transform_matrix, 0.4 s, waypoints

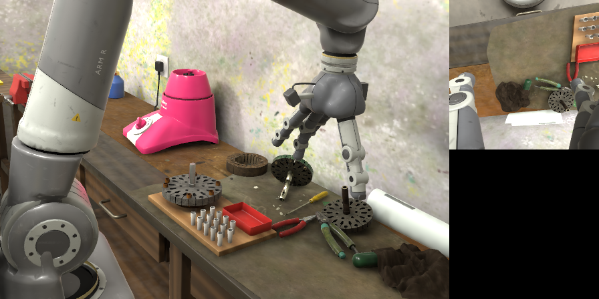R 544 34 257, 0 0 -100, 0 100 0, 152, tips 0 -93 176, 30 123 158, 0 90 178, -30 123 158. Camera -4 -672 611, 41 84 -35, 91 -42 5
matrix: -1.000 0.000 0.000 0.544 0.000 1.000 0.000 0.034 0.000 0.000 -1.000 0.257; gripper: 0.152; thumb: 0.000 -0.093 0.176; index: 0.030 0.123 0.158; middle: 0.000 0.090 0.178; ring: -0.030 0.123 0.158

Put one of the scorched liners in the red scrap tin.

matrix: -1.000 -0.009 0.000 0.539 -0.009 1.000 0.000 0.057 0.000 0.000 -1.000 0.257; gripper: 0.137; thumb: 0.000 -0.080 0.176; index: 0.030 0.124 0.157; middle: 0.000 0.078 0.178; ring: -0.030 0.124 0.157
